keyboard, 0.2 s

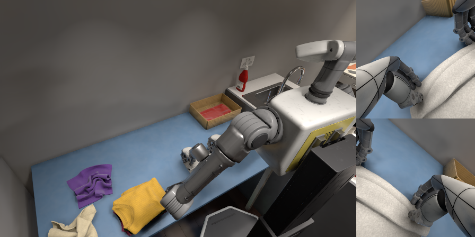R 286 1054 911, 3 100 -4, -57 5 82, 13, tips 16 37 134, 25 67 134, 6 65 135, -11 64 131. L 127 1053 808, 3 100 -4, 46 -5 -89, 15, tips 16 -35 134, 25 -65 136, 6 -67 135, -11 -66 132. Base. Camera 1081, 4 66 75, 100 -5 0

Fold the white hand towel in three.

R> d2 s2 z13 thumb -1 -5 0 index 0 0 1 middle 0 5 0 ring 0 4 0 L> d2 f1 s2 i1 z7 thumb 0 4 0 index 0 -4 0 middle 0 -4 0 ring 0 -2 0
